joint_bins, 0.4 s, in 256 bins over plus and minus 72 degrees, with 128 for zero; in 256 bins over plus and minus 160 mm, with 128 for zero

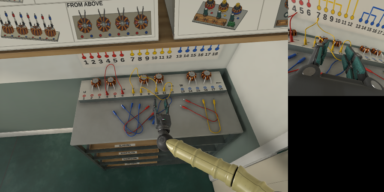R joints 96 58 60 122 -25 53 120, 811 -203 102, 97 25 -5, 25 -97 -6, 50. Torso joints 592. Base. Camera 301 -234 965, 53 13 -84, 20 -98 -3

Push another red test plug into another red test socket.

137 132 129 131 172 125 132 113 128 128 128 128
